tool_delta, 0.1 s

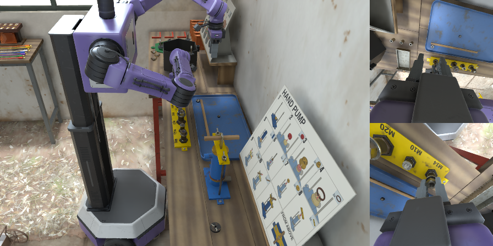R -10 863 1311, 0 100 0, -76 0 65, 21. L 149 661 1384, 0 100 0, 9 0 -100, 36. Base. Camera 931, 1 62 79, 100 -2 0

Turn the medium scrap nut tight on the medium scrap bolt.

R500500500500500576479 L500500500500500500500 B500500500
